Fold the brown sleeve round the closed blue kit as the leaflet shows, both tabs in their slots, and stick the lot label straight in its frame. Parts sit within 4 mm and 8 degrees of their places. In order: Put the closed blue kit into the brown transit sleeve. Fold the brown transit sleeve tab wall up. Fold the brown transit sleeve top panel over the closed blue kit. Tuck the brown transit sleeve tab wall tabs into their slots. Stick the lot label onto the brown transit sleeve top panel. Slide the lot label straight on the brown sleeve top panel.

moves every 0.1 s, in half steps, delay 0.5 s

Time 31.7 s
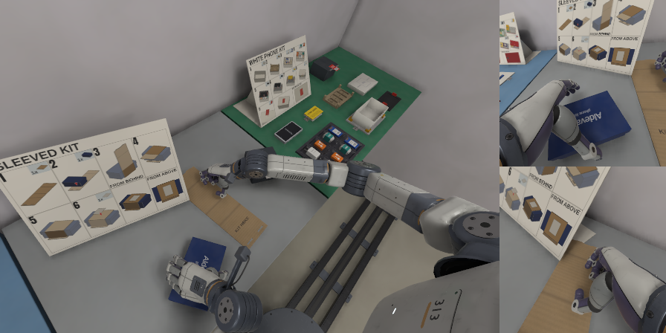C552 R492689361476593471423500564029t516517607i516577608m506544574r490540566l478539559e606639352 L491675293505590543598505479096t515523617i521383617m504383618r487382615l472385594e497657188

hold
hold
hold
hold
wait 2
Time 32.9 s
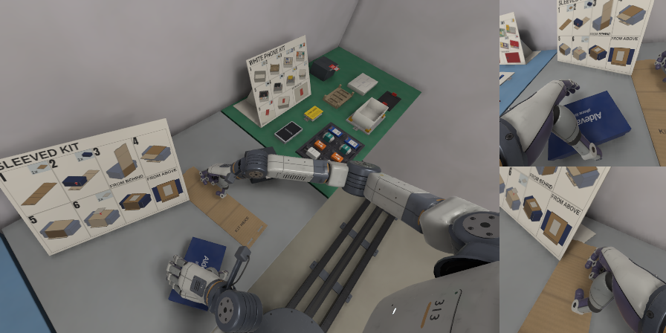C552 R492688361476593471423500564029t516517607i516577608m506544574r490540566l478539559e606639352 L491675293505590543598505479096t515523617i521383617m504383618r487382615l472385594e497657188

hold
hold
hold
hold
hold
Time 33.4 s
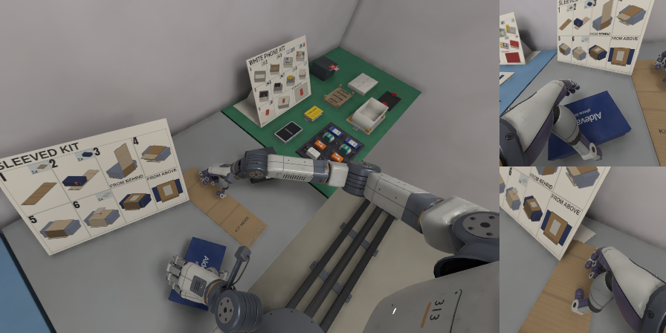C552 R492688361476593471423500564029t516517607i516577608m506544574r490540566l478539559e606639352 L491675293505590543598505479096t515523617i521383617m504383618r487382615l472385594e497657188

hold
hold
hold
hold
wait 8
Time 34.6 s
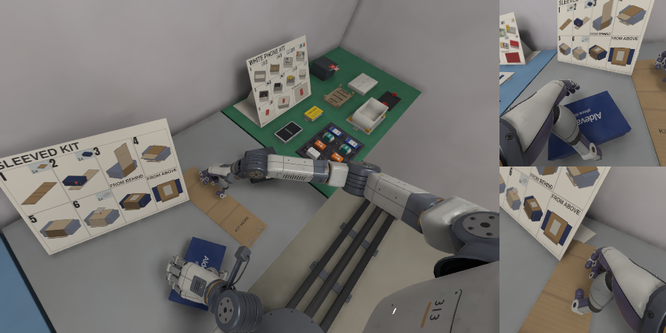C552 R492688361476593471423500564029t516517607i516577608m506544574r490540566l478539559e606639352 L491675293505590543598505479096t515523617i521383617m504383618r487382615l472385594e497657188

hold
hold
hold
hold
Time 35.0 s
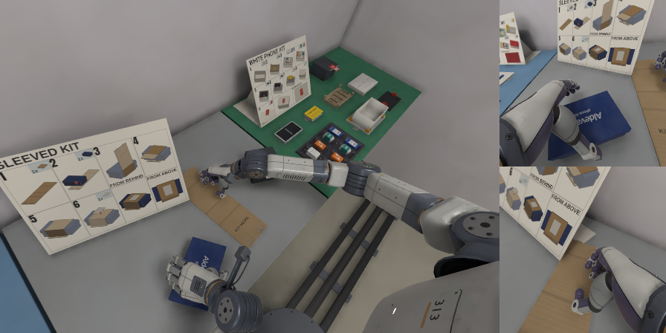C552 R492688361476593471423500564029t516517607i516577608m506544574r490540566l478539559e606639352 L491675293505590543598505479096t515523617i521383617m504383618r487382615l472385594e497657188

hold
hold
hold
hold
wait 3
